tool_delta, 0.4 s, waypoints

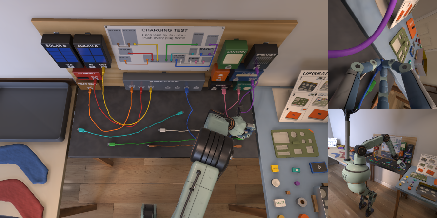R 425 1072 300, 81 59 0, 29 -40 -87, 8, tips 0 -13 147, 7 4 144, -11 10 147. Base. Camera 1877, 1 94 35, 100 -1 0

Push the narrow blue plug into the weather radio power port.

R495496512500500500492t500506497i500500500m503493498
